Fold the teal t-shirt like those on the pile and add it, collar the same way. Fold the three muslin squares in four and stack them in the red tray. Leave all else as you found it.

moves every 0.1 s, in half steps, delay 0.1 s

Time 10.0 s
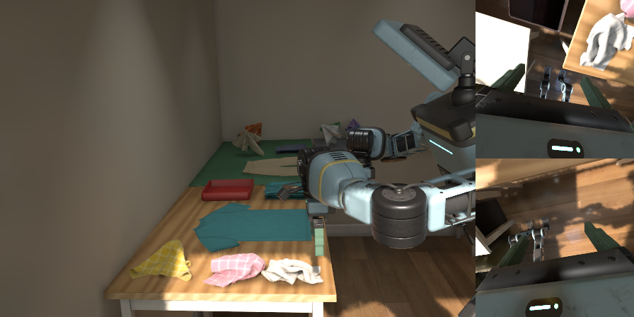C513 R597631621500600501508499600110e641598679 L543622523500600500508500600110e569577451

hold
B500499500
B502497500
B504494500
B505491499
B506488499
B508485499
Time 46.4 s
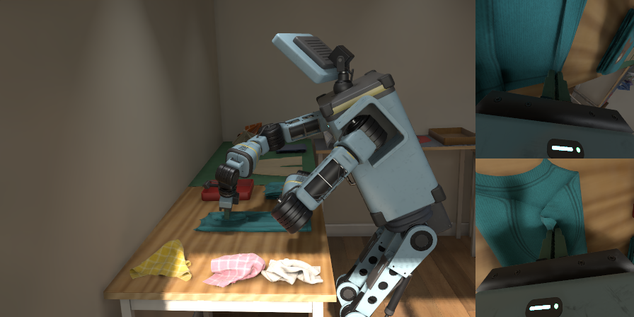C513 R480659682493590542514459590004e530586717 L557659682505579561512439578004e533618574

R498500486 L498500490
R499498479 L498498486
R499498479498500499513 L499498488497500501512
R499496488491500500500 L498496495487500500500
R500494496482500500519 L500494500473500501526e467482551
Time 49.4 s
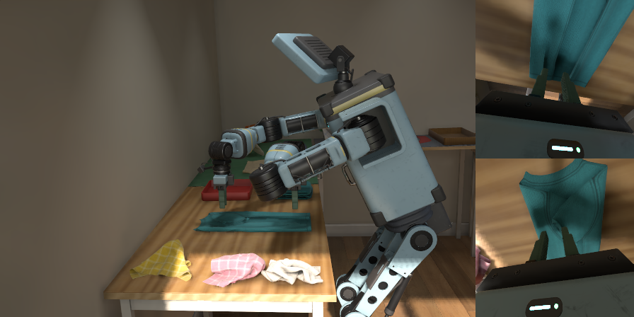C513 R478642673499600500513500599028e529580732 L543643662500600500513500599028e517597589

R501496507500500500503 L496496500500500500503
hold
hold
hold
hold
R499500511500492500500 L489498490500508500500
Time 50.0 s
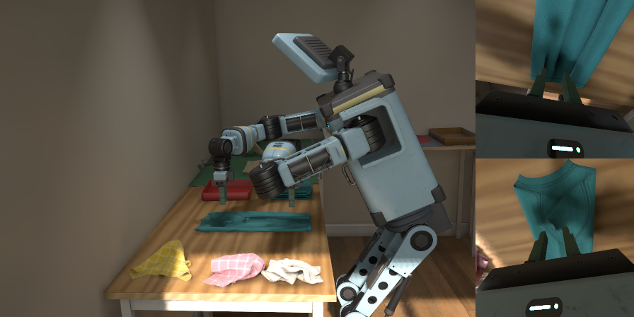C513 R478641675500600500513501599031e529580734 L542642662500600500513500599031e517596589

R497500521500484500500 L476494480500516500500
R495500533500474500500 L463492471500526500500
R494500541500468500500 L453492464500534500500e501470452
R494500546500466500500 L447494463500536500500e502468450
R493500543502464501500 L443496466500536500500
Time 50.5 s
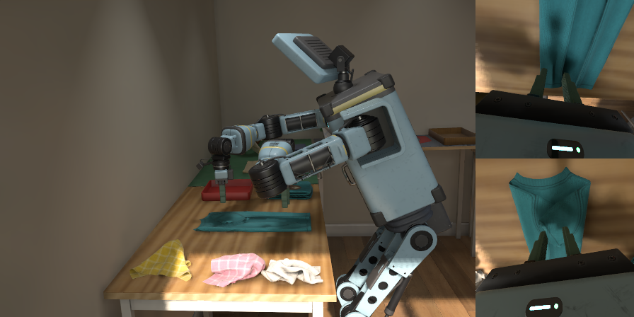C513 R477641683500600499492501600031e530579741 L533640655500600500534500594031e517590578

R493500539502464501500 L442496472500536500500
R493498534500464500503 L440496478500538500503
R493500532500466500500e504492520 L442498483500538500500
R493502530500466500500 L439500489500536500500
R491500524500466500500 L436500494500536500500
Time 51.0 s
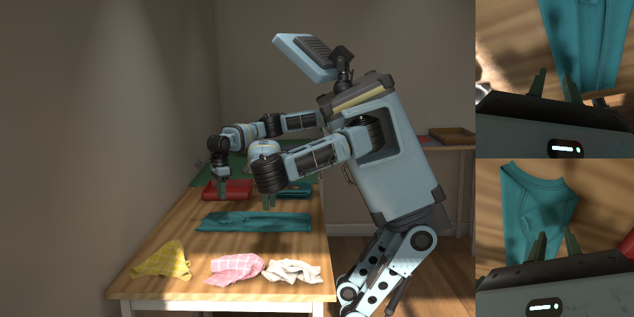C513 R476642693500600500459500591034e531578746 L517639649500600500564500577034e518585571

R491502520500464500500 L434502499500538500500
R490502515502466501500 L429504506499538502500
R490506515502466501500 L421508511499538502500
R489510515500466500500 L416512518500536500500e487490536
R487512514500466500500 L410516521500536500500e486492544
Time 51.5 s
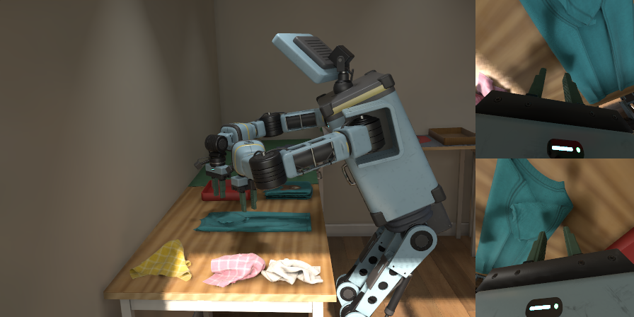C513 R473642698500600500432500573034e532579747 L497640650500600500587500550034e515583576

R488514512500466500500 L409520523501538503500e487498551
R489520510500466500500 L410524526502538501500e488502558
R489520510501466503500 L412526527500536500500
R489524508501466503500 L418530527499536502500
R489524508500466500500 L428528526501538503500
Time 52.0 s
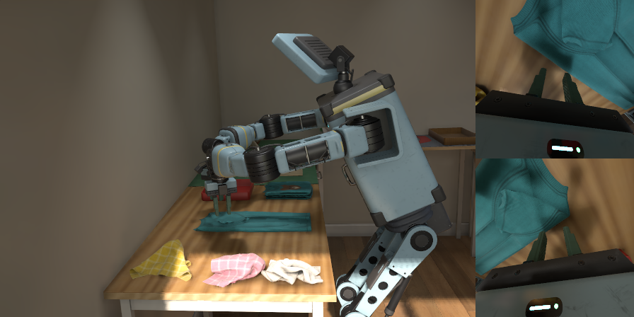C513 R470647701500600500412500547034e531581746 L473647657501600500598499517034e513584593

R491526505500466500500 L440530523501538503500
R493528501500470500500 L453532520501532503500
R495534497500476500500e499510484 L465534519499526502500
R497538496500482500500 L477536516500520500500
R496536498501486503500 L486534511500514500500
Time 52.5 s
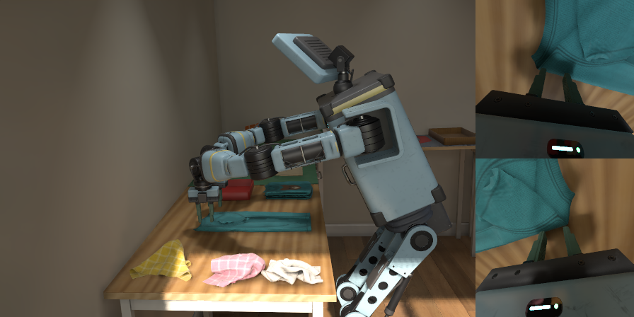C513 R468655701500600500402501522034e531585742 L459655662500600500599500488034e514587611

R498532499 L493528506
R499524497500498500500 L499522502
R501516498 L500518500
R500512500 L500512500
R499508502 L500508500
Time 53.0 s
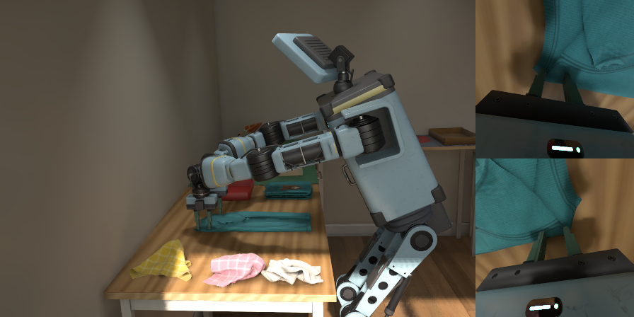C513 R468662701500600500401500517034e531588740 L458661663500600500599500483034e516590615

hold
hold
R501504498
R503504499500500500495 L503506499500500500495
R504502500 L505506498
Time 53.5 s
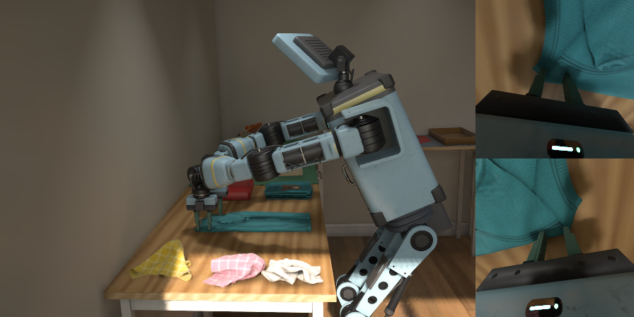C513 R468663701500600500401500517033e532588740 L458662663500600500599500483029e516590615

R504502500500500500490 L505506498500500500494
R504502500 L507506499
R504502500500500500494 L505506498500500500494
R504502500 L507506499
R504502500500500500494 L505506498500500500493
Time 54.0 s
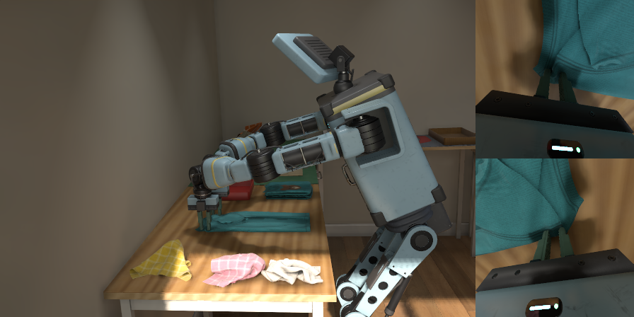C513 R469663701500600500401500517017e532588741 L459662663500600500599500483017e515590612

R504502500 L507506499
R504502500500500500496 L505506498500500500496
R505502498 L506506496
R505502498 L506506496
L505506498
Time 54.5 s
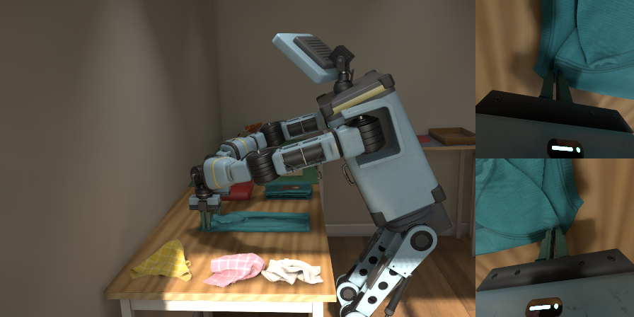C513 R471663700500600500401500517006e532588743 L461661663499600500599501483007e515590610

hold
hold
R500502500500500500495
hold
hold
hold
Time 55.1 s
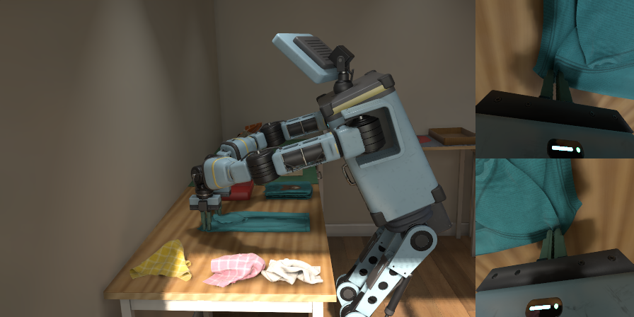C513 R471663700500600500401500517002e532588743 L461661663499600500599501483007e515590610

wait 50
R505490498 L506492496
R509478495 L512478494
R514462493501500503500 L517460493499498502500e489474462
R521450492 L523448493501500503495
R527446495500500504500e503466535 L529442494501500503500
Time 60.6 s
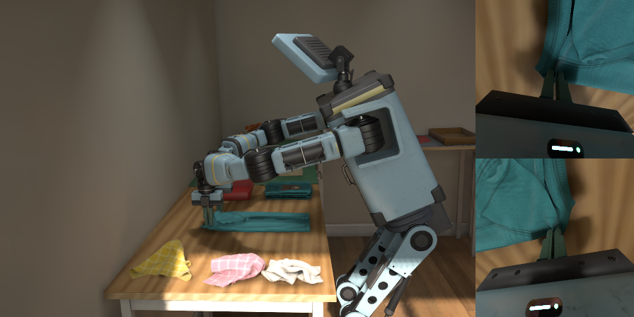C513 R474655699498600500401498517002e533585748 L464654662498600500599502483004e513586602

R531450495 L534446494500500504500
R536452495500500504500 L536448495500500504500
R536454495500500504500 L538450494501500503500
R537454496500500504500 L540452495500500504500
R538456494500500504500 L541452493500500504500
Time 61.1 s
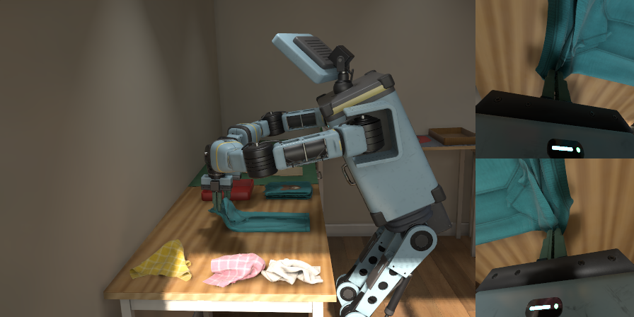C513 R483642698493600500402493517002e535577757 L474639660493600501598507483004e512580590

R541458493500500504500 L544454492500500504500
R543458494500500504500 L545456493500500504500
R544462492500500504500e508474520 L547458494500500504500e501474474
R545466493502500505500 L548462492500500504500
R548470492502500505500 L551468491499500506500
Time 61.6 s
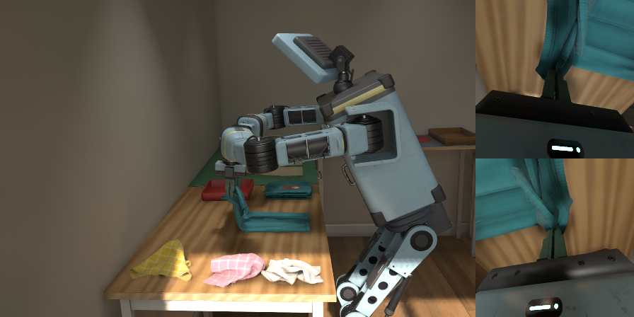C513 R495631696488599501402488517002e538571763 L487627658488599501598512483004e513573582

R550476493502500505500 L553474490499500506500
R548480492499500506500 L551478491501500507500
R543484494499500506500 L547482494500500504500
R534490494 L537488496500500504500
R524494496501500503500 L526494497
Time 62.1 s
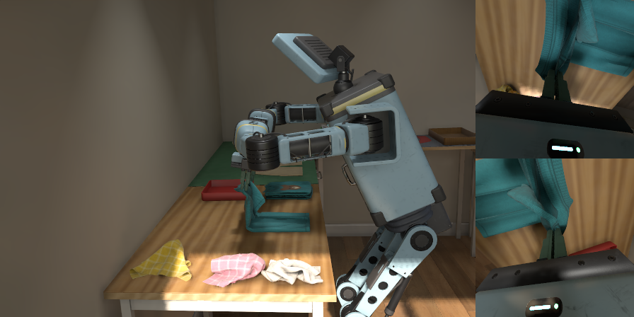C513 R507626694482598501403482516002e540569767 L500622656482598502597518484004e513571577

R512498499 L512498497
hold
R500500500
hold
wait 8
R510502498501500503500 L512502499500500504500
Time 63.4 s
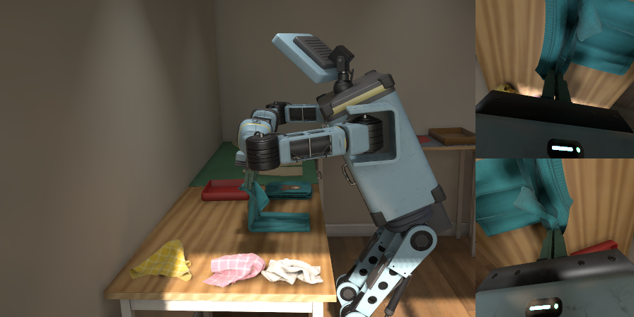C513 R508625693482598501403482516002e540569767 L501621656482598502597518484004e514571577

R521504497501500507500 L524506496499500506500
R536508495502500510500 L538510494500500509500
R543512494501500512500 L546512491501500512500
R545516493501500512500e500504500 L548516492500500513500e501502498
R543520494501500512500 L545518493500500513500
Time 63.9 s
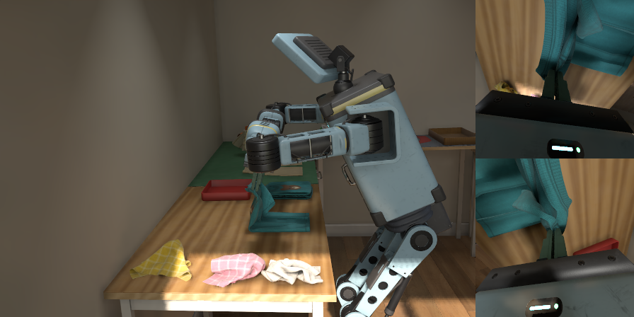C513 R516627692474596502405474516002e540570767 L510624654474597502595526484004e514572576

R541522493500500513500 L545522495500500513500
R541526493501500512500 L544528492501500512500
R538528494503500512500 L541532493501500512500
R537532493503500512500 L540534495501500512500
R536536495501500512500 L540536495500500513500
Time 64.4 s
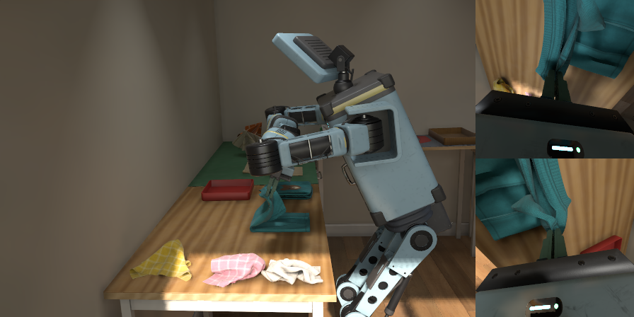C513 R528634690462593503409462516002e538576764 L522631652463593503591537484004e514578579

R535536497501500512500 L538536494500500513500
R533534496500500513500 L536536495501500512500
R534536494501500512500 L537538493501500512500e500528529
R534536494502500510500e492534470 L536540495499500511500e498518537
R531538495501500512500e495534469 L533540496499500511500e495512542
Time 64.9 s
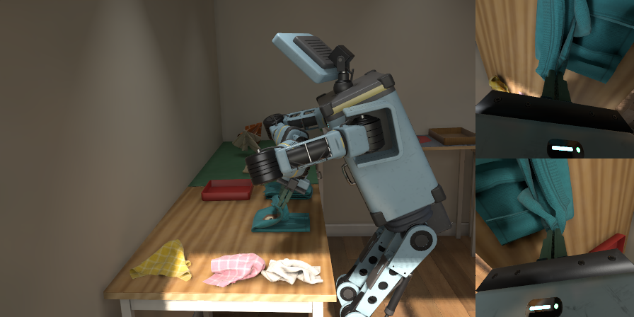C513 R537644688452588504413453516002e537586758 L532641650452588504586548484004e514586587

R529538496501500512500 L531540495502500510500e500520538
R529540496502500510500 L531542495500500509500e505534531
R524536496501500507500 L527538495500500509500e509538527
R519532498501500507500 L521534497501500507500e509534522
R514528498 L515530496500500504500
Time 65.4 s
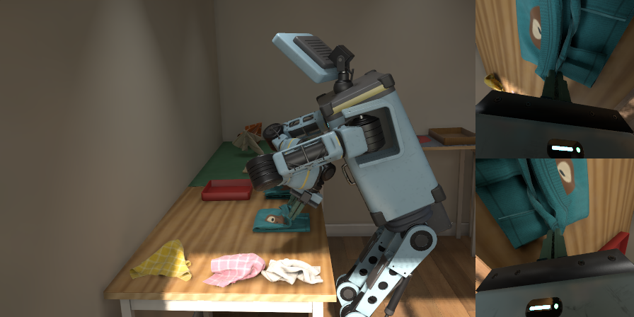C513 R544653687445583504418445515002e537595750 L540652649444583505582556485004e515594595

R509518500501500503500 L510520498
R504508500 L504508500
hold
hold
hold
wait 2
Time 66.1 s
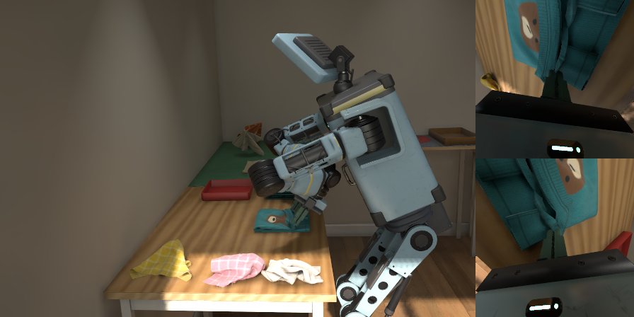C513 R546657687443582505419443515002e537598749 L542656649443582505581557485004e516596596

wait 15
R500500500500502500510 L500500500500500500510
R500500500499502493507 L501500498500500496506
R500496500498500486520 L501498498500500487521
R500492500499500479500 L500492500498500477500
R500490500498500472530 L497490501498500472527
R496488500498500468500 L495488502497500470500
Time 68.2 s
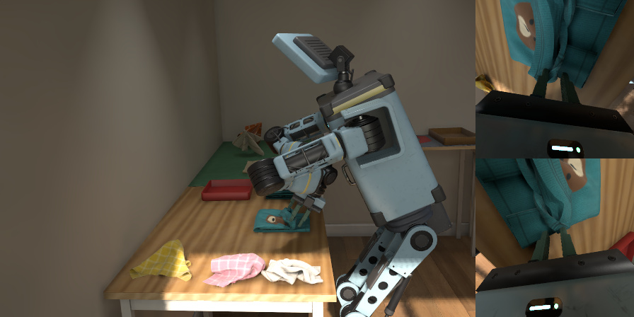C513 R546656687453588504413453516034e538594754 L542655649454589504587546484034e515592590

R491486500498500468520e502462532 L492486503498500468520
R485486499497500470500e501462529 L487486505498500468500
R483488499497500470509 L482490505499500471509
R481490498498500472500 L480492508499500473500
R479490497498500477500 L480494508499500475500
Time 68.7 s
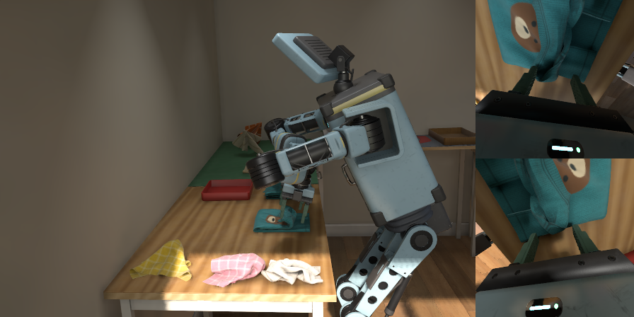C513 R543652687481598502403481517068e539586761 L539651650481598502597519483068e515586580

R482494496497500483500 L483498507498500481500
R487498494497500488500 L488500506501500489500
R495500497 L494500504
R498500499501500498503 L497500501501498498503
hold
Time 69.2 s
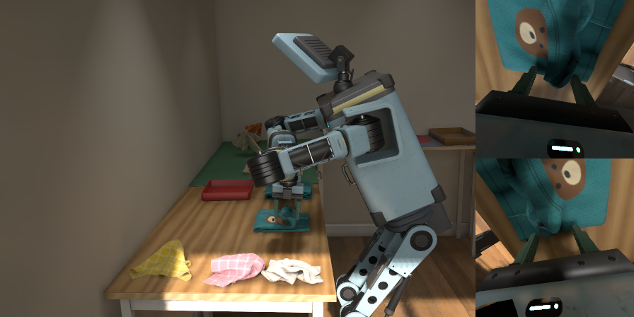C513 R540651686493600500402493517068e539585762 L536651651493600501598507483068e515585578

R500500500
hold
hold
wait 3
R501504498499500493500 L500504500499500493500
R502510496498500486500 L501510503498500486500
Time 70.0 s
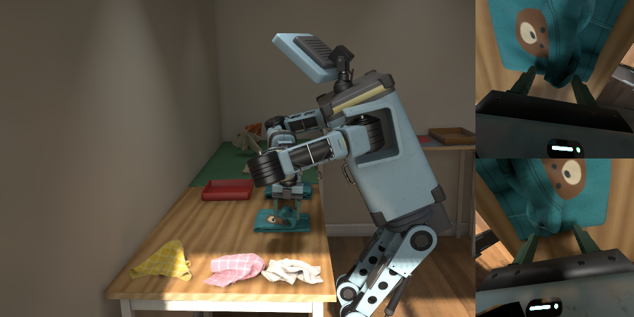C513 R540651686494600500402494517071e539585762 L536651651494600501598506484071e515585578

R501512494497500479500 L501512503498500477500
R505510494497500474500 L504512502498502472500
R515506492500500478500 L513508500499500479500e502502496
R525502494500500487500 L524502496500500487500
R536500495498500490500 L534498494501500489500
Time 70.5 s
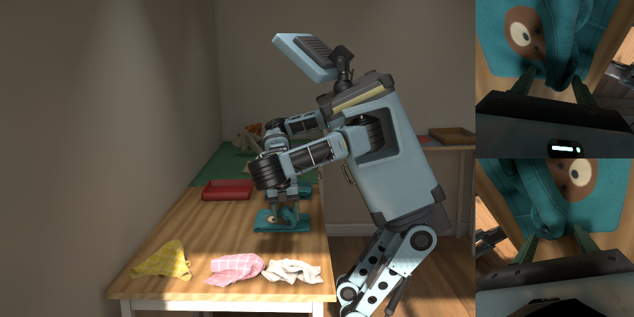C513 R542654684513599499402513517071e539588761 L538654652513599499598487484071e516586577

R542500496498500490500 L541500493498500490500
R541500493500500491500 L541500493499500493500
R538502494502500492497 L540502495499500493497
R538502494501500494500e496506494 L538502494499500493500
R537504493500500496500e498506495 L536500495
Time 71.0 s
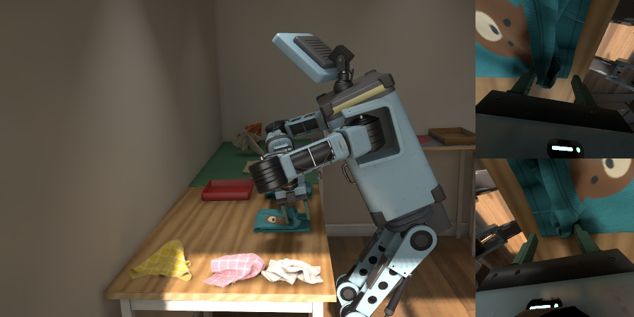C513 R553654682521598498404521517068e539590760 L548654650521598498596479484068e517589577

R536504495499500497500e501508494 L536502495500500496500
R536504495499500497496 L536502495500500496496
R538506494499500497500 L538504494
R538504494499500497496 L538502494500500500496
R540504495 L539502492
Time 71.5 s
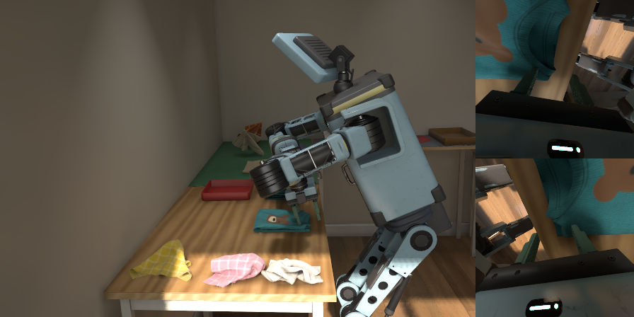C513 R563655681524597497404524517060e540594758 L558654648524597498596476484059e518592577

R541504493500500500497 L538502494500500500497
R537504493 L536502495
R529502496 L529502496
R519494498501500503500 L519496498501500503500
R510486498502500505500 L510486498502500505500e494488513
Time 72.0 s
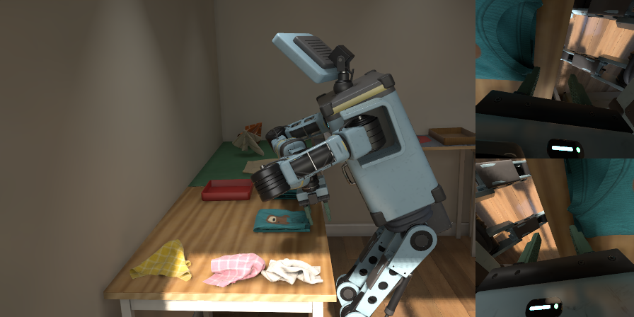C513 R572656679523597497404524517057e540597755 L567655646524597498596476484057e518595580

R505474498501500507500 L505476498501500507500e490480513
R504468500501500507500 L503472499499500506500e491484514
R503472499500498504500 L502476501499500506500
R500480500500498504500 L502482501
R500488500 L500490500
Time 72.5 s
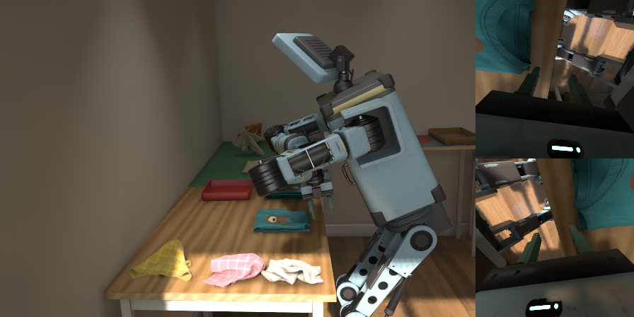C513 R573649679518598498403518516057e537593753 L569649646518598499597482484057e516591583

R500496500
hold
hold
R494498499502508501503 L487500494501500503500
R486496498501518503509 L474498485500500504497
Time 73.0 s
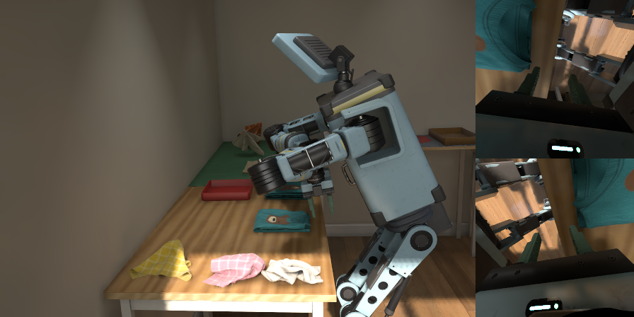C513 R573648679517599498403517518060e537593752 L568648646517599499597483484057e516591582

R476494495502528505500 L461496479500500504500
R469492494504534506506 L450494474501500507500
R468492493506536507500 L448494471500500509500
R469494492503538508506 L450494470500500509500
R469496492503538508500 L453496469500500509500
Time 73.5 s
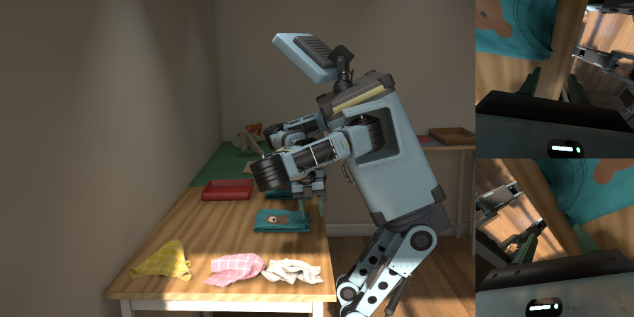C513 R565646677510599497413510548078e537592753 L555646639510599499598490483054e518585569

R470496493504536506506e494494493 L457496470500500509497
R473498492504536506500e494494488 L460496472500500509500
R474498490505538509506 L463496471500500509500
R477500489505538509500 L465498470500500509500
R478500490504536506504 L468500469501500507500
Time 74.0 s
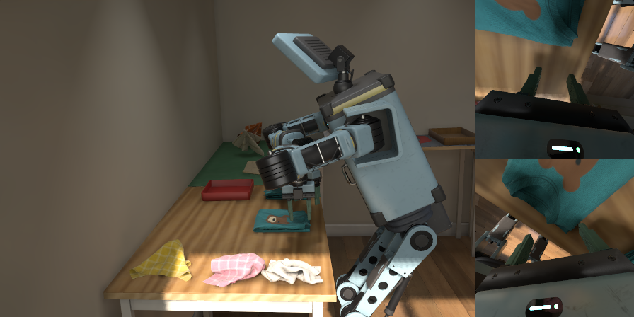C513 R558645675502600499435502576090e536592750 L544645631502600500599498483051e523580557

R477500489502536505500 L473500469500500504500
R477502487501538503504 L475500468
R479506483500538500500 L475500468500500500497
R480510482500538500504 L476500466e526482464
R480512482500538500500 L478500467
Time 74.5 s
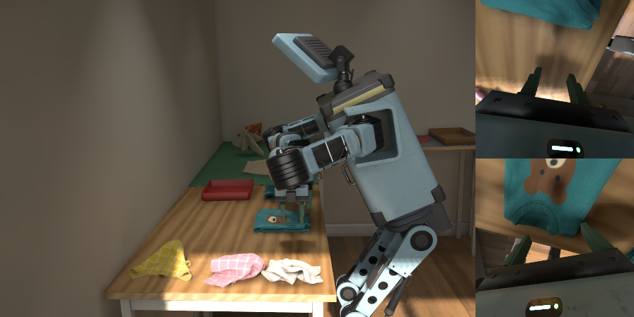C513 R552647671500600500465500594102e535595746 L537645622501600500599500483048e530577546

R480514482500538500504 L480500468
R481516484500538500500 L482500469
R485518486500538500504 L483500470
R487520490498538499500 L487500476
R488522492497536501500 L492500480
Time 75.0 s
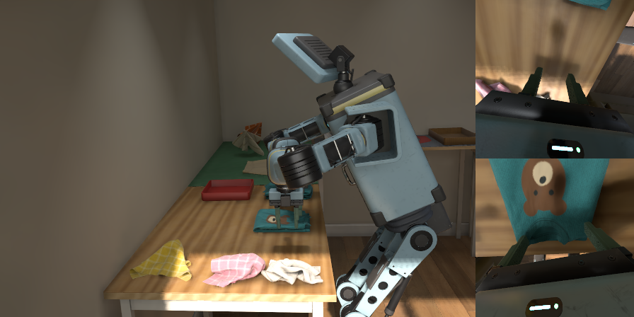C513 R547651667500600500501500600110e537600743 L532645614500600500599500483048e536574538

R493526497499528502500 L494500484
R494532499500518500500 L497500488
R497530501500508500500e505510503 L499500493
R499526502e504506502
R500520500500502500500e503506499
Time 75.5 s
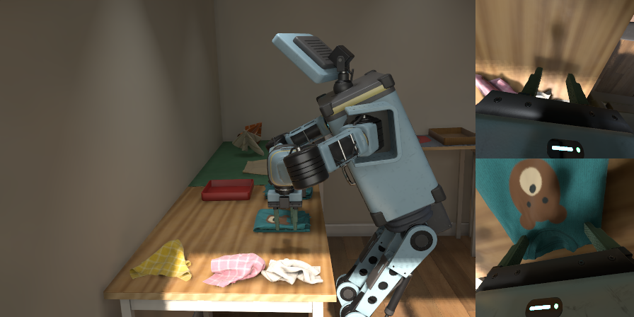C513 R546659666500600500516500599110e539604744 L531645611500600500599500483048e539574536

R500514500
R500510500
hold
hold
R500502500
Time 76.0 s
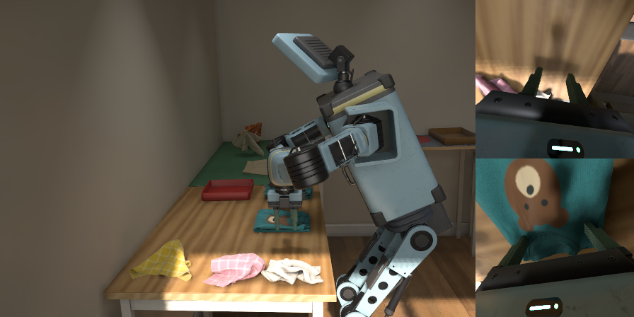C513 R546661666500600500517500599110e539605744 L531645611500600500599500483048e539574536

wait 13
R500502500500498500500
R500504500500494500500
R500504504500484500500
R498502508500474500500
R498502513500470500500
R499502517500470500500
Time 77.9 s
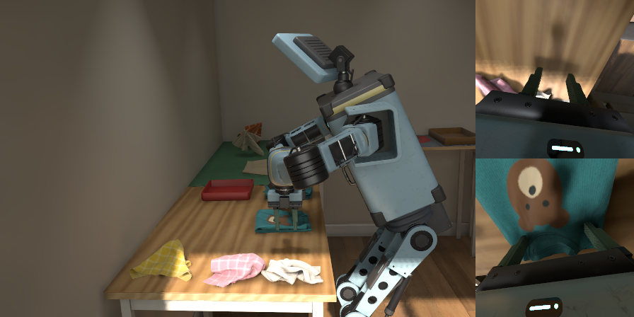C513 R545661668500600500500500600110e539604745 L531645611500600500599500483048e539574536

R499502517500470500500
R499502517500470500500
R497502516500470500500
R495502515502470501500e496480513
R496502513500470500500e495480511
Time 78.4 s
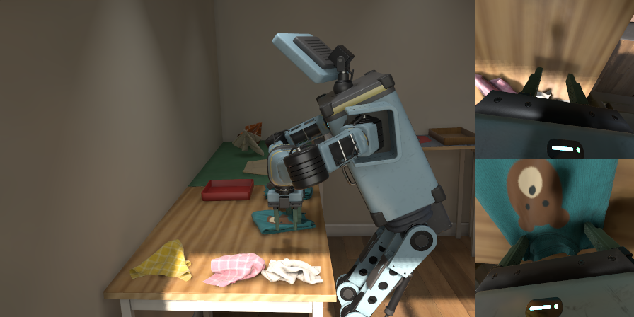C513 R545661672500600500474500596110e538600749 L531645611500600500599500483048e539574536

R494502513500470500500
R494502513500472500500
R494502513500476500500
R496502509500480500500
R497502505500486500500
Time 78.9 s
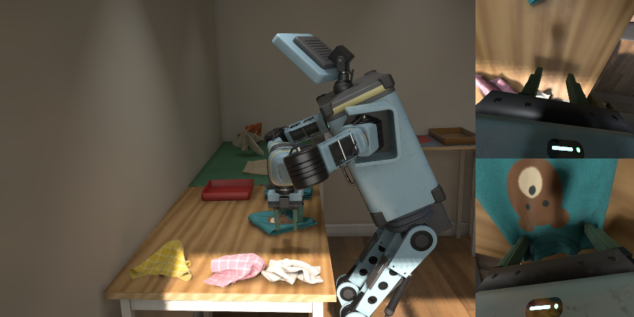C513 R544661675500600500452501588110e538597752 L531645611500600500599500483048e539574536

R498502504
hold
hold
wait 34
R496502503500492500500
R495502506500484500500
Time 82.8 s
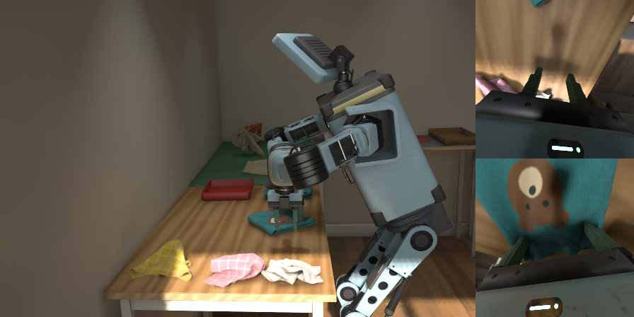C513 R543661675500600500448501585110e538596752 L531645611500600500599500483048e539574536

R493502510500476500500
R490502513500468500500
R487502514501466503500
R488502512501466503500
R489502510500466500500e497480507
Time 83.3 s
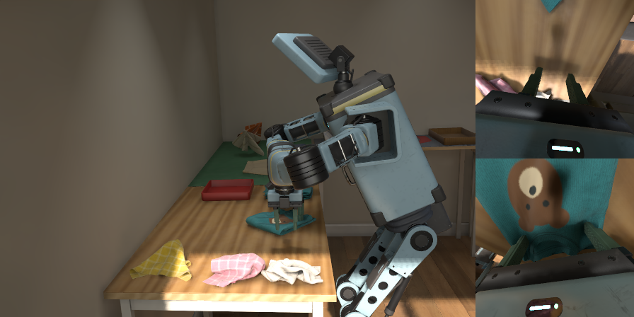C513 R541661678499600500427500568110e538593755 L531645611500600500599500483048e539574536

R488502512500466500500
R486502511500466500500
R485502508500466500500 L500500500
R485502508500464500500
R485502508500464500500
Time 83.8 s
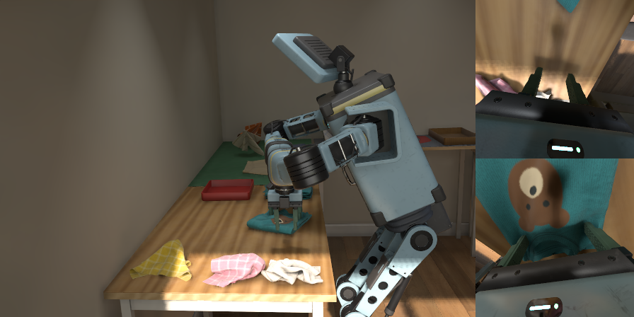C513 R537661681500600499409500542110e537589757 L531645611500600500599500483048e539574536

R484502506502466501500
R482502505502466501500
R483502503500466500500
R483502503500466500500e496482500
R483502503499466502500
